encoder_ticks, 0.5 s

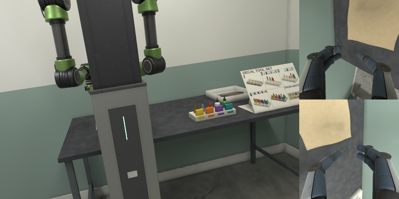R joints -29 -7 104 2 -100 29, 452 -59 992, 59 0 -81, 81 0 59, 37, tips 0 -28 145, 12 26 147, -12 26 147. L joints -14 -12 109 1 -101 14, 451 147 992, 58 0 -81, -81 0 -58, 38, tips 0 28 145, 12 -27 147, -12 -27 147. Torso joints 843. Base. Camera -1138 54 1331, 95 -18 -25, -22 -97 -12
1721,1969,3234,2069,905,2380,37,0,-28,145,12,26,147,-12,26,147,1890,1916,3285,2060,896,2206,38,0,28,145,12,-27,147,-12,-27,147,843,0,0,2048

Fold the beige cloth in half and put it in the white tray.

1721,1970,3230,2070,909,2380,37,0,-27,145,12,27,147,-12,27,147,1890,1916,3281,2060,900,2206,38,0,28,145,12,-27,147,-12,-27,147,813,0,0,2048
